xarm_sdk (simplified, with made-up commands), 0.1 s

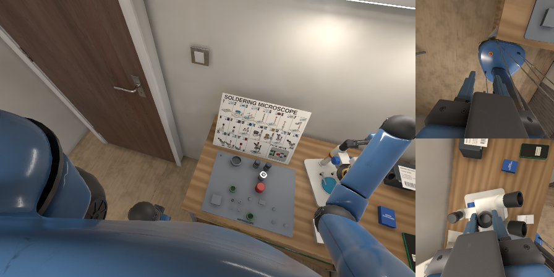R 561 -471 300, 12 -32 -94, -94 -33 -1, 33. L 138 223 148, 5 0 -100, 0 -100 0, 42. Base. Camera 96 19 941, 49 16 -86, 30 -95 0
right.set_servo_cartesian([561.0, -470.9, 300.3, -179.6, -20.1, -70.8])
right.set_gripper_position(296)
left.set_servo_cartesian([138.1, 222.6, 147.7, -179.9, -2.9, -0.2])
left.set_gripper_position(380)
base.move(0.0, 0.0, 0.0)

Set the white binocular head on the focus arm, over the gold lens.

right.set_servo_cartesian([561.3, -470.9, 298.9, -180.0, -20.3, -70.7])
right.set_gripper_position(198)
left.set_servo_cartesian([137.4, 223.1, 147.7, -179.8, -3.0, -0.3])
base.move(0.0, 0.1, 0.0)
